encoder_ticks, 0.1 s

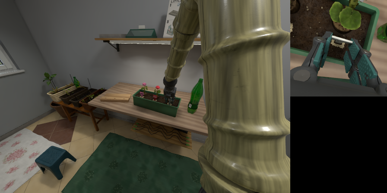R joints 157 5 -26 122 -28 -14 -124, 622 -532 144, 26 -36 -89, -81 -59 0, 37. Torso joints 527. Base. Head -28 31. Camera 129 -42 578, 76 -40 -52, -47 -88 0
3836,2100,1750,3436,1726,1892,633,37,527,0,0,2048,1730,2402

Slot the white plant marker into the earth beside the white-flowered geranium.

3826,2106,1751,3434,1726,1896,635,32,526,0,0,2048,1732,2402
